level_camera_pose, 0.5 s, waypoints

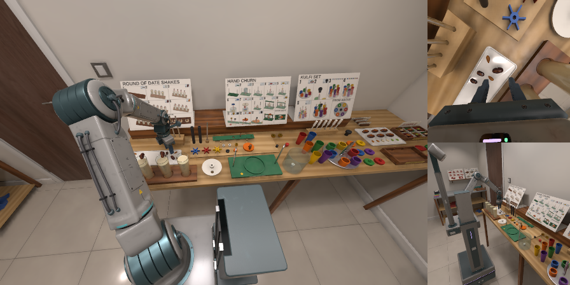R -254 640 553, 1 100 -1, 67 -1 -74, 44. Base. Head -95 47. Camera 736, 0 73 69, 100 0 0
R437660388501600499567499426044 B500500500 E500500

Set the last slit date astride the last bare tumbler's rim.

R437678389501600499569499428044 E501500
